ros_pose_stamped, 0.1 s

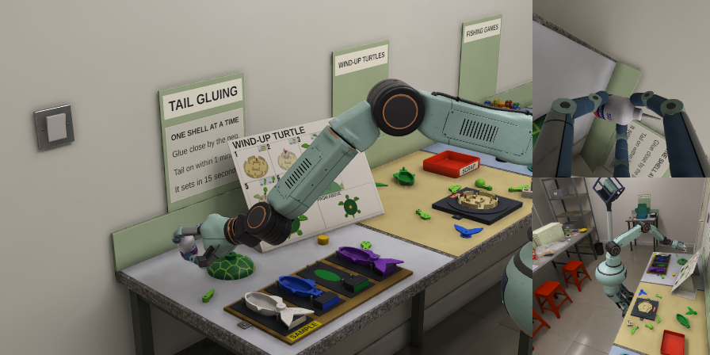R 730 295 117, 91 -10 -40, 37 -23 90, 40, tips 0 -29 147, 20 11 145, -26 16 147. Base. Camera -163 1538 823, 45 -82 -34, -88 -47 -3
pose: {position: {x: 0.7301, y: 0.2945, z: 0.1166}, orientation: {x: 0.673, y: 0.495, z: 0.403, w: 0.374}}
gripper: {position: 0.0396}
thumb: {thumb_x: 0.0000, thumb_y: -0.0294, thumb_z: 0.1466}
index: {index_x: 0.0204, index_y: 0.0113, index_z: 0.1452}
middle: {middle_x: -0.0261, middle_y: 0.0161, middle_z: 0.1466}
base: {forward: 0.0000, left: 0.0000, turn_left: 0.000}

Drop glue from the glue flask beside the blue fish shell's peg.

pose: {position: {x: 0.7142, y: 0.2894, z: 0.1252}, orientation: {x: 0.634, y: 0.541, z: 0.369, w: 0.412}}
gripper: {position: 0.0248}
thumb: {thumb_x: 0.0000, thumb_y: -0.0212, thumb_z: 0.1437}
index: {index_x: 0.0159, index_y: 0.0097, index_z: 0.1438}
middle: {middle_x: -0.0177, middle_y: 0.0076, middle_z: 0.1434}
